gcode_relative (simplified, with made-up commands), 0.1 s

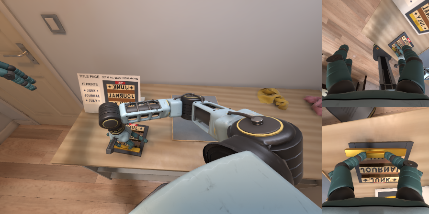R 396 -45 68, 0 -1 -100, 72 69 -1, 36, tips 19 -26 131, 19 26 131, -19 94 113, -19 -94 113. L 564 170 381, 0 0 -100, 0 -100 0, 112, tips 19 66 131, 19 -66 131, -19 -66 131, -19 66 131. Base. Head -36 50. Camera 117 -44 601, 52 -38 -77, -59 -81 0

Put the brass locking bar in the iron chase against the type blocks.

T1 G91 G1 X-0.2 Y1.3 Z0.9 A0.0 B0.0 C0.0 S20.8
